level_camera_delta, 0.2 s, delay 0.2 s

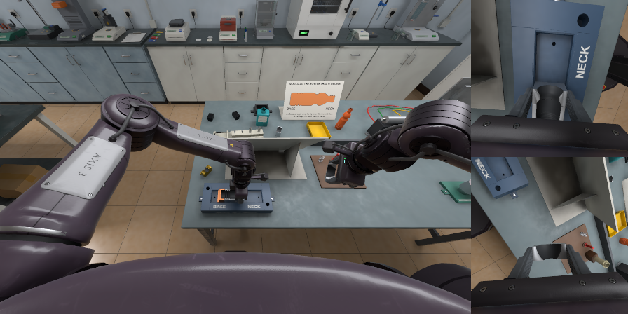R 318 445 268, 4 94 34, 33 -33 89, 55. L 21 659 281, 0 100 -1, 0 -1 -100, 56. Base. Head 0 53. Camera 717, 0 80 59, 100 0 0

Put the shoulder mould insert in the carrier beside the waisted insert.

R500500500500500500490 L499501500500500500513 B500500500 E500500
